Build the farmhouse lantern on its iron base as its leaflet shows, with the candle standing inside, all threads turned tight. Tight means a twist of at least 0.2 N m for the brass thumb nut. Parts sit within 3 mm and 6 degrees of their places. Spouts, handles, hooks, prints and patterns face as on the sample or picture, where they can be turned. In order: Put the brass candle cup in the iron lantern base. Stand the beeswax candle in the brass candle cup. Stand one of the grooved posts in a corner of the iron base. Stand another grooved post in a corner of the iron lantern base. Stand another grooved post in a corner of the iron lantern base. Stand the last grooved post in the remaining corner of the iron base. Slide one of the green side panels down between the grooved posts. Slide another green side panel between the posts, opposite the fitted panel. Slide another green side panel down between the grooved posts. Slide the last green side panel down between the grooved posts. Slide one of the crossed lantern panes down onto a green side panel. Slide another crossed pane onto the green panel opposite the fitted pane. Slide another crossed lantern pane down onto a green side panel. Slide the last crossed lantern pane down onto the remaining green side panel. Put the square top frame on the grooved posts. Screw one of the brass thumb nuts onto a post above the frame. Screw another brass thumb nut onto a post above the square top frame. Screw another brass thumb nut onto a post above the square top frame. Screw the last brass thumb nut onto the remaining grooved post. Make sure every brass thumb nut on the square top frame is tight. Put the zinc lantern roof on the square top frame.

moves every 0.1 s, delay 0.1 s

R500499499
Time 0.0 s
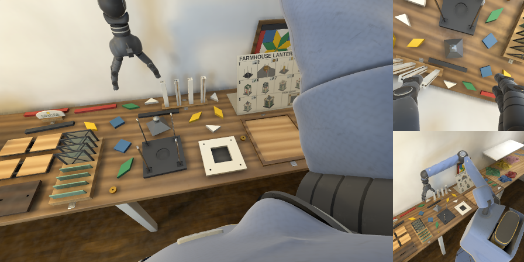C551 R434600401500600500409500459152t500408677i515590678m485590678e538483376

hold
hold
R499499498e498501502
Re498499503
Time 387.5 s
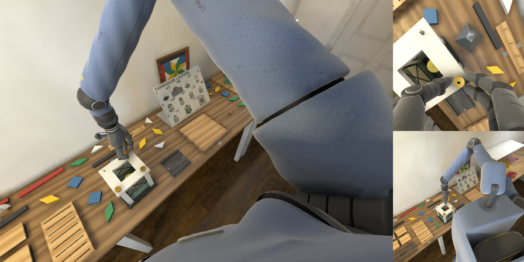C551 R413673355500600500477500597027t500475676i515524678m485524678e481500363

hold
hold
R500499498t500503500i500496500m500497500
R500498497500502500500t500504500i500495500m500496500e506507507
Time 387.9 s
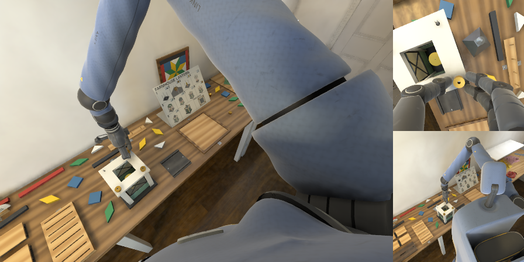C551 R413673355500600500459500591027t500475676i515524678m485524678e479498361

R500497497500503500500t500504500i500499500m500495500e509511511
R500498498501506500500t500504500m500495500e509512511
R499499498501516500500t500504499i500496499m500497499
R499499498500528500500t500514494i500486495m500490496e505510507
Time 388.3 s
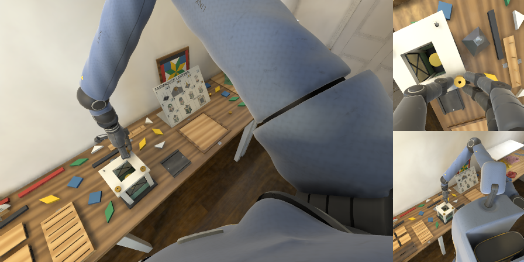C551 R413673355500600500463500593019t500479676i515521678m485519678e482500365

R498499498500540500500t500519492i500482494m500486494
R498499498500547500500t500521490i500483493m500485494e510517513
R498498499500550500500t500522490i500481493m500486494
R498498500500551500500t500520491i500482493m500487495
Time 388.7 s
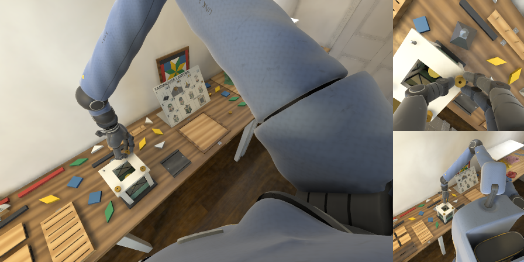C551 R413673354500600500509500600013t500482675i515519678m485516677e486505369

R498498500501551500500
R498499500501550500500t500519491m500488495e512521513
R498498501501550500500
R499498501500551500500t500518492i500484494m500489496
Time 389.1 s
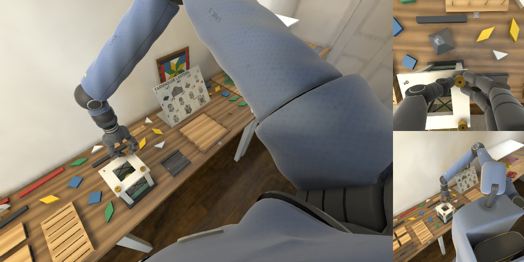C551 R412673354500600500582500557013t500482675i515519678m485515676e492515375

R499499501500551500500e512522511
R500498502501551500500
R500498501501551500500
R501499501500550500500e510522508
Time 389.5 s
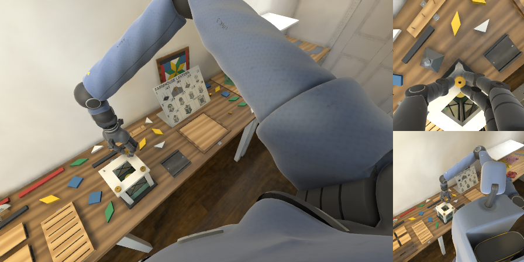C551 R412673355500600500599500483013t500482675i515519678m485515677e497524380

R502499501500549500500
R502498501501548500500
R502499500501548500500t500517492m500490496e509519506
R503499500500549499500
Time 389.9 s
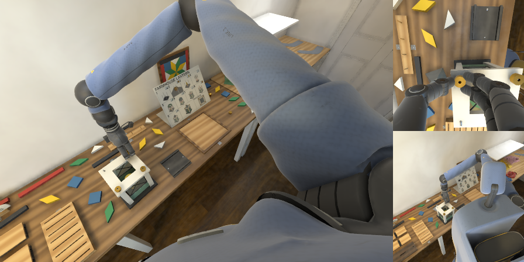C551 R412673356499600500560500420013t500482675i515519678m485515677e503533384

R503498499500549499500
R503499499501548500500e507518504
R503499498501548500500
R503499497500548499500
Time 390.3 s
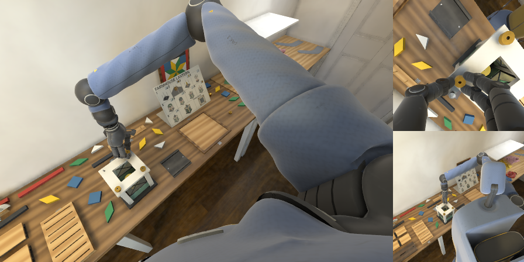C551 R413673356500600500500500400013t500482675i515519678m485515677e506540386

R503499497500548499500e507518504
R503499497501549500500
R503499496501549500500
R502498496500548499500e504517501
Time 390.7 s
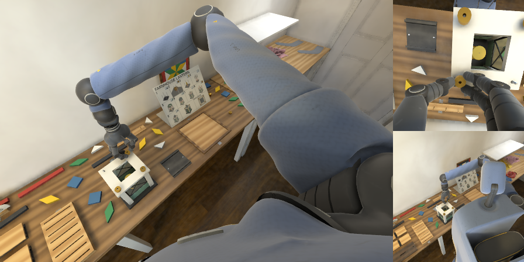C551 R413673356499600500426500433013t500482675i515519678m485516677e510549387

R501499496500548499500e501514500
R501499495500548500500t500518492i500482493m500488495e501516500
R501498495500548500500e503516501
R500499495500548500500e502516500
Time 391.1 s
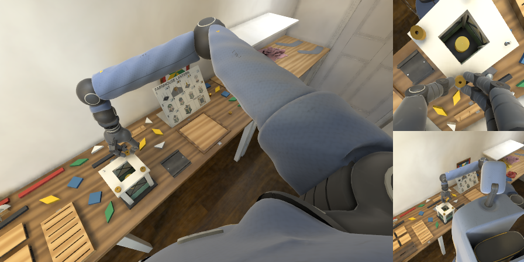C551 R414674355499600500400499501013t500482675i515519678m485516677e511556388

R499498495500548499500e500516499
R499499496500548499500e500513499
R499498496501541500500
R499498497500522500500
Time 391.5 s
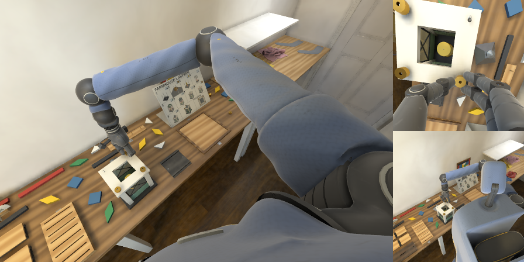C551 R413673355500600500427500568013t500482675i515519678m485516677e512562387

hold
hold
R499498498500498500500t500515494i500483494m500490497e498493500
R499498499500495500500t500506498i500493498m500496499e497489500
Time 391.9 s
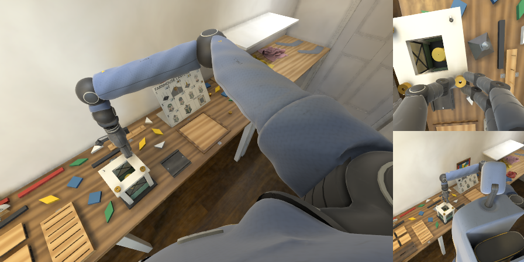C551 R413673354500600500441500581013t500482675i515519678m485516677e512563388

R499498499500484499500t500499500i500501500m500501500e495489499
R499498499500472499500t500499500i500502500m500502500
R499498499500461500500t500498500i500503500m500503500
R500499499500455500500t500498500m500503500e497487500
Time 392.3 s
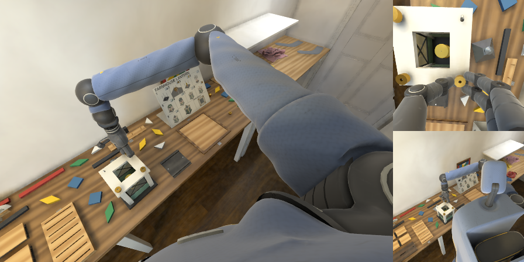C551 R413674355500600500424500565017t500480676i515521678m485517677e511559387

R500498500500454500500i500502500
R500498499500453500500
R499498500500453500500t500500499
R499500500500453500500e495485498
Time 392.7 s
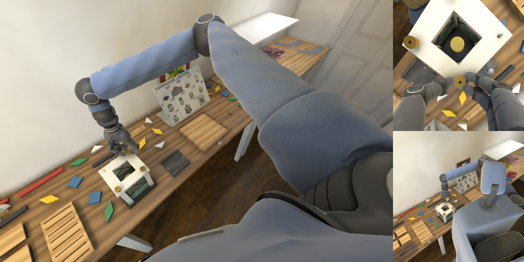C551 R413672355500600500400500501021t500478676i515523678m485520677e510552387

R499499500500453500500t500499500m500501500
R499498499500452500500t500498501m500502500
R499498499500451500500t500497501e494483497
R499499499500451499500m500502501
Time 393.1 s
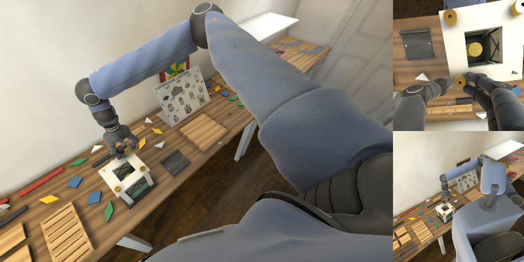C551 R413672356500600500425500434022t500478676i515523678m485521677e508545387

R499499499500451499500m500502501
R499499499500451500500e493483496
R498498499500451500500t500499501
R499498499500451500500
